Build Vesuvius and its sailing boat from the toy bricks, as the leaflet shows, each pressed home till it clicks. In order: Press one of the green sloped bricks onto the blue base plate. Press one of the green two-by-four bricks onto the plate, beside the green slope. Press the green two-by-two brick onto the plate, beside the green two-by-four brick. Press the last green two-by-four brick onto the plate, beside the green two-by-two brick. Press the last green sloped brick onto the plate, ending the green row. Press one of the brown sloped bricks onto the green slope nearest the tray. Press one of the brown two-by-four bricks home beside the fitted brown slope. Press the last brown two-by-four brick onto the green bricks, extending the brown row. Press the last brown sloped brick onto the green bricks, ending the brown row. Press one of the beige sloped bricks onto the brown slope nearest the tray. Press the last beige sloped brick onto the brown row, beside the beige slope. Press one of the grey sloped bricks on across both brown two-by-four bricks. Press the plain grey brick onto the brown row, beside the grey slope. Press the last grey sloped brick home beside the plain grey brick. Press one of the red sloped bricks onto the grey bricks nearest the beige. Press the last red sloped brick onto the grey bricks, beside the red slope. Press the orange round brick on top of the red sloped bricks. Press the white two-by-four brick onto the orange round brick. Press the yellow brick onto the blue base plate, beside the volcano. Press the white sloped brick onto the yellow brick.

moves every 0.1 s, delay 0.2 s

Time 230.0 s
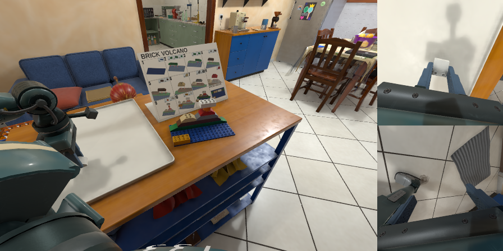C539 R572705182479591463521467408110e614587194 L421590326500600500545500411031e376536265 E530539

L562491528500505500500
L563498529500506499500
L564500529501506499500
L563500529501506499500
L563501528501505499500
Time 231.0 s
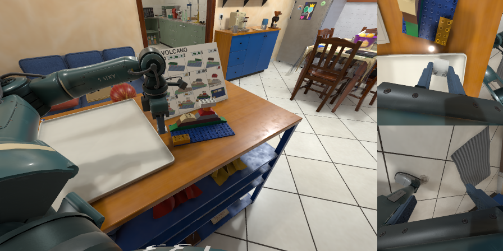C539 R572705182479591463521467408110e614587194 L480584352500600501529501404031e408542324 E530539

L519516509
L509515505501501500500
L503509502
hold
hold
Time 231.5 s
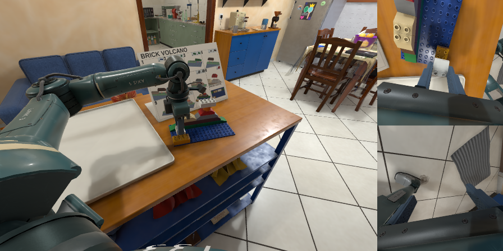C539 R572705182479591463521467408110e614587194 L493591358501600502527501404031e422546332 E530539

hold
L500505500
L500509501
L500512500
L500512500
L499511500
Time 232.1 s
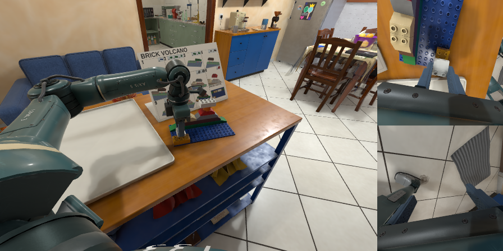C539 R572705182479591463521467408110e614587194 L493594358501600502527501404031e422547332 E530539

L500509500
L500505500
hold
hold
L501502499
L501500499
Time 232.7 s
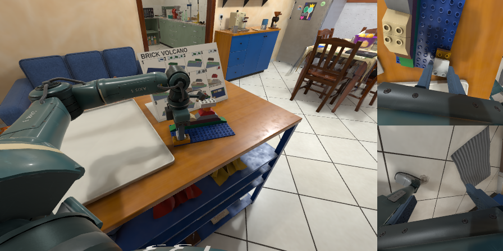C539 R572705182479591463521467408110e614587194 L493597359501600502527501404031e422548332 E530539

hold
hold
L500501500
L500502500
L500502500
L500502500
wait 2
L500506500
L500509500
